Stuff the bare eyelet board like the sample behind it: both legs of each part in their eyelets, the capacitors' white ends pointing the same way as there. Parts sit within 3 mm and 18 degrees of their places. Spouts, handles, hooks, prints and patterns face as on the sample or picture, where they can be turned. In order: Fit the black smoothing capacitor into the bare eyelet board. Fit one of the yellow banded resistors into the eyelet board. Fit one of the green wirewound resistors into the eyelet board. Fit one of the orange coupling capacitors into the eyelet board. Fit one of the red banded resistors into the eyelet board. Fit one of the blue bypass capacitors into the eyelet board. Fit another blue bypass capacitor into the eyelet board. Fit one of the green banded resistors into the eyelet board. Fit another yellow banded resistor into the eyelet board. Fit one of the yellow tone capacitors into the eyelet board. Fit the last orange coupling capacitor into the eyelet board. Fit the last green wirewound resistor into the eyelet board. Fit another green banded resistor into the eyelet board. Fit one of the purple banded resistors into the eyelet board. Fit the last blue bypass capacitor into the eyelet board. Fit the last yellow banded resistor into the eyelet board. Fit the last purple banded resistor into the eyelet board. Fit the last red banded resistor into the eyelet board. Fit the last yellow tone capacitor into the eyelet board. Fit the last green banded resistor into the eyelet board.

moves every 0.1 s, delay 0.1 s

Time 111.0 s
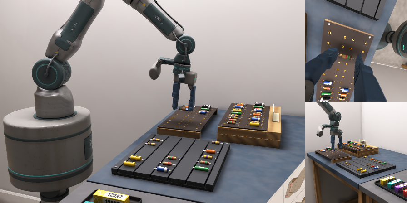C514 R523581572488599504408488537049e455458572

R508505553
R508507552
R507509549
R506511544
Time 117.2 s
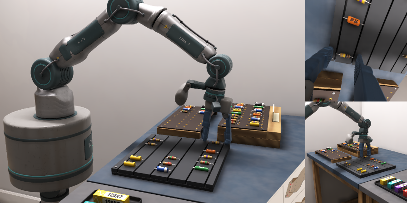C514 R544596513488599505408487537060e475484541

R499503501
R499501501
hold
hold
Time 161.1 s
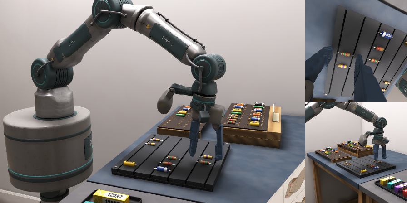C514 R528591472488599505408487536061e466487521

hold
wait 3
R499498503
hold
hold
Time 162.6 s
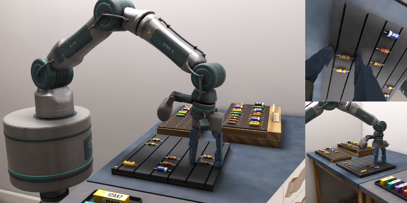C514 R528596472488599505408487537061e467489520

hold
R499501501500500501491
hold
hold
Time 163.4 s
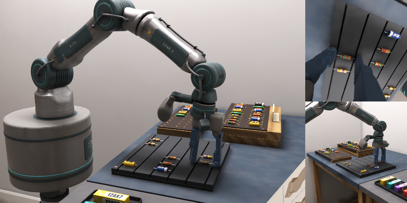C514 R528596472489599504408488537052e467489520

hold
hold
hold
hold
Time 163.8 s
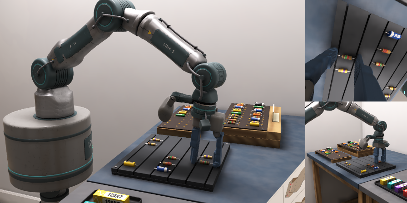C514 R529596472489599505408488536050e467489520

hold
R498500502500501501493
R499499501
R499497501
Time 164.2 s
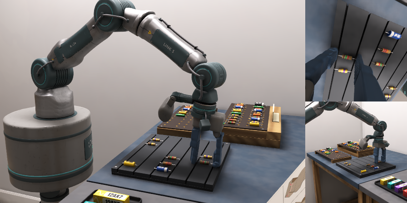C514 R529596472489599504408488537049e467489520

R499495501
R499493501
R499490501
R499488501
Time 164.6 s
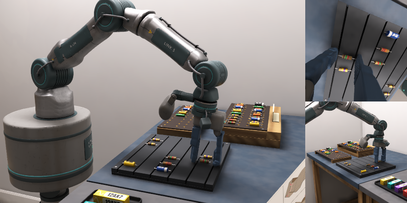C514 R529595472488599505408487537049e467489520

R499486501
R500483506500504500504
R502479516500513500500
R504479530500524500500
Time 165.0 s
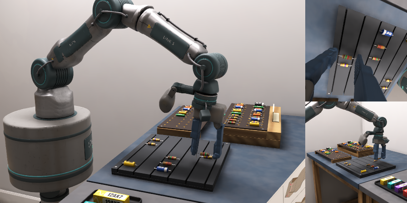C514 R529588475489599506412487545049e466485523

R506482543500534500500
R508486551501540500500
R510489553501542500500
R511491553501542500500
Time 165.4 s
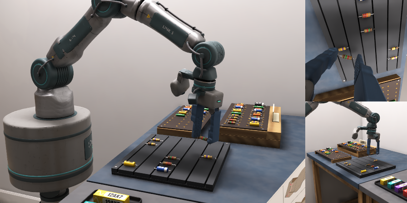C514 R533582494493599510448487585049e464476532

R512493552501542499500
R512494550501542499500
R512495548500543499500
R513496547500543499500
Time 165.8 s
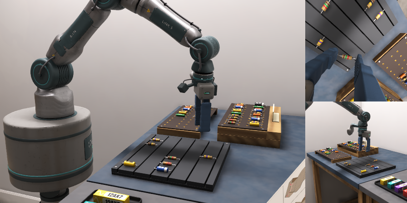C514 R539580515501599512508488599049e462469542

R513497546500543499500
R512498544501542500500
R511499542501542500500
R510500541500543499500
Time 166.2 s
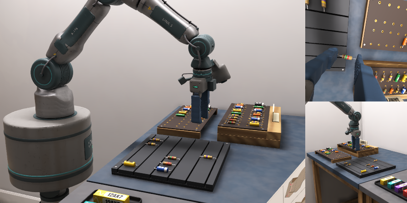C514 R544580532507599510558488580049e461466550

R508501540500543499500
R507502540500542500500
R506503539500542500500
R505504538500543500500
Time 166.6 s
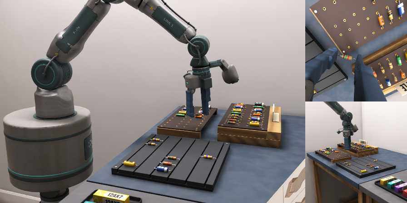C514 R548581549511599504594488531049e461464559

R503506537500543499500
R502509536500537499500
R501512535501529500500
R500513528501519500500
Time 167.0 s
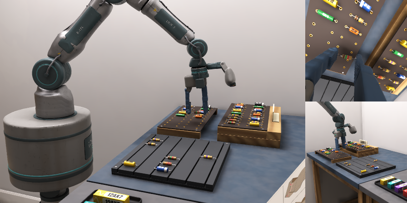C514 R549585564512599496596487475049e463465569

R500513517500509500500
R500509509
R500504503
hold
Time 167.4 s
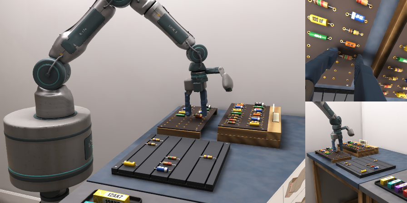C514 R550590571511599495592487463049e466467573

hold
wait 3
R499499499
hold
R499499499
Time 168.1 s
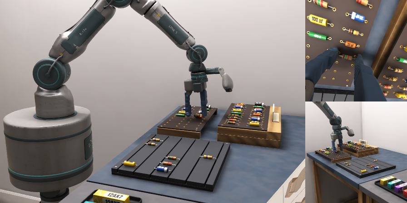C514 R550590571512599495592487463049e466467573

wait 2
R499499500
R499501500
R499503500
R499504500
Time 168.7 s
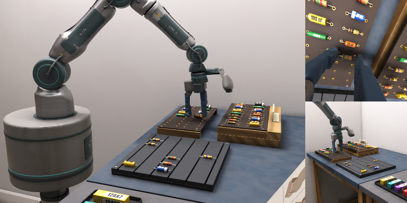C514 R550591571512599495592487463049e466468573

R499504500
R499503500
R499503500
R499502501
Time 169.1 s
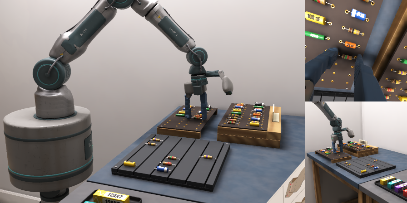C514 R550593571511599495592488463049e468469573

R499502501
hold
hold
hold
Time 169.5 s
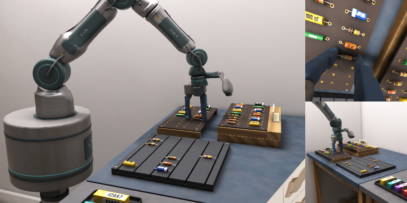C514 R550594571512599495592487463049e468469573

R499499499500500500510
R499499500500500500507
R499499500
hold
R499494499
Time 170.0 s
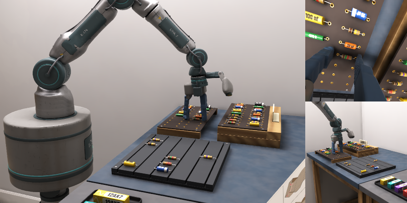C514 R550594571511599495592488463057e468469573

R498485498
R491478491
R482477478
R473481466500500500504
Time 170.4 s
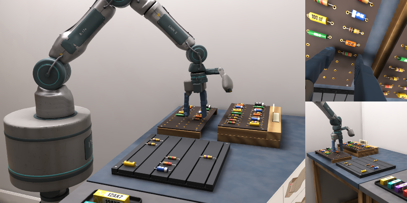C514 R548588568512599495592487463056e463464571

R468486459
R466492456
R465495456
R465497456
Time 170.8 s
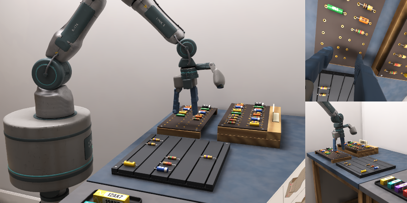C514 R535583551512599496592487463060e452457563

R465499456
R465502456
R466504456499500500500
R467507458
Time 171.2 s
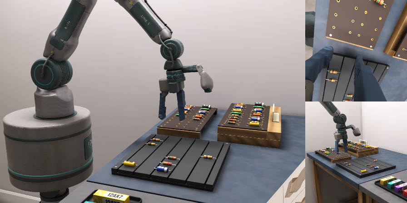C514 R522583534512599496592487463060e446454557

R470511463
R477513472
R486513483
R493510492
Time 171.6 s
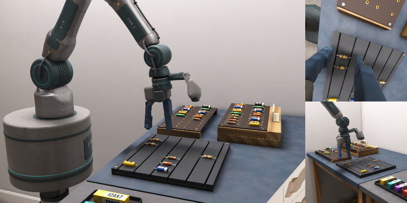C514 R509588517512599496592487463060e443454549

R497505498
hold
R499499501
hold
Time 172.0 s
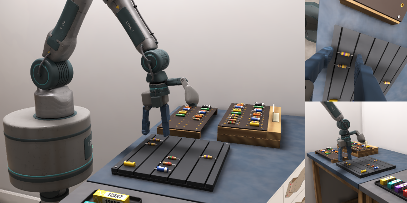C514 R508591516512599495592487463060e444455548

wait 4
R499498502
hold
hold
hold
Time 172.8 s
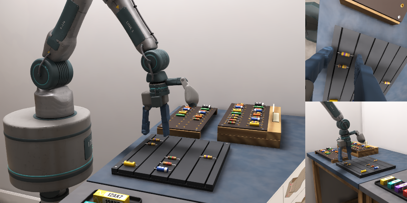C514 R508591516512599495592487463060e444455548

R499505500
R499510499
R499512499
R499510500
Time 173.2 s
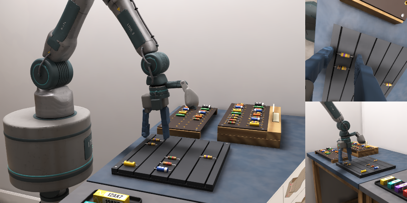C514 R508595516512599495592487463060e446457547

R499506501
R499503501
R499502501
hold
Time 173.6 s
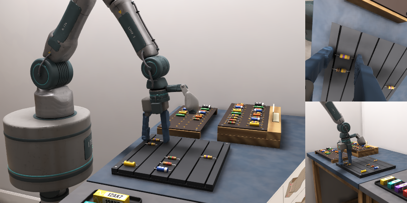C514 R508596516512599495592488463060e448458546

hold
R499501501500500499491
hold
hold
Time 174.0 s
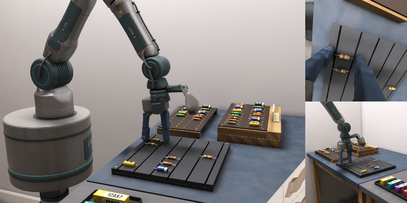C514 R508596516510599496592489463058e448458546

R501501500499500498500
hold
R499501501
R499501501499500498491
R499501501
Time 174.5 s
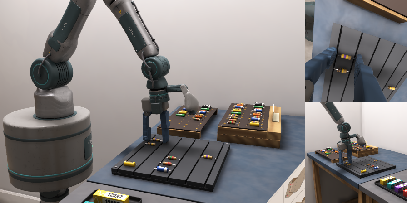C514 R508596516511599496592488463052e448458546

hold
hold
hold
hold
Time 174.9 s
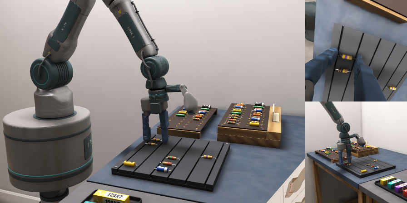C514 R507596516511599496592488463050e447457546

R500501500499500498492
R499500501
R499498501
R499496501
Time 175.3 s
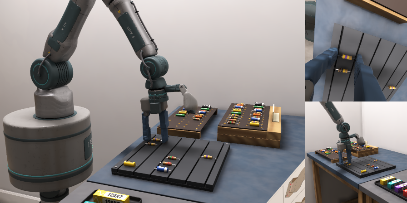C514 R507596516512599495592487463049e447457546

R499493501
R499490501
R499488501
R499486501
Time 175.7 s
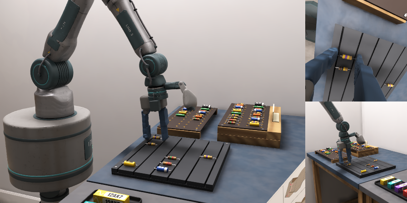C514 R507594516513599495592486463049e445456547

R500484505
R503481512
R508481523
R513483535
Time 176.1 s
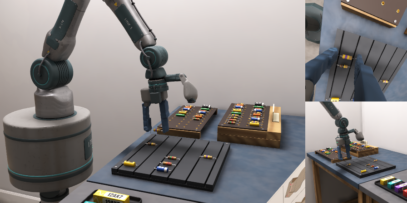C514 R509586521513599495592486463049e441453552

R516487543
R517491547501500500500
R517494548
R517496548501500500500
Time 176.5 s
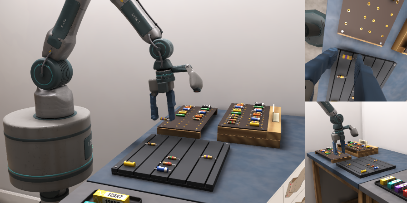C514 R516582540512599494592487463049e442452560

R517499548
R518501548
R518502548501500500500
R517505547
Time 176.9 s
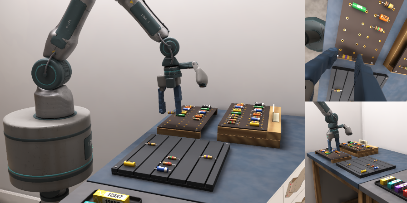C514 R523582557512599494592487463049e445453566

R516507544
R514510539
R511512529
R506513517
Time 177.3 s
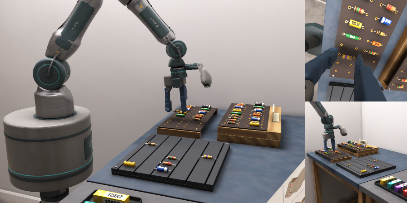C514 R530587576511599495592488463049e453457576

R502509507
R500503502
hold
R499499500
hold
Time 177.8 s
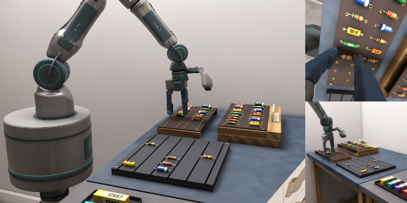C514 R531590578512599495592487463049e455459576

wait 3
R499499499
hold
R499499499
hold
hold
R499500500
R499502500
R499504500
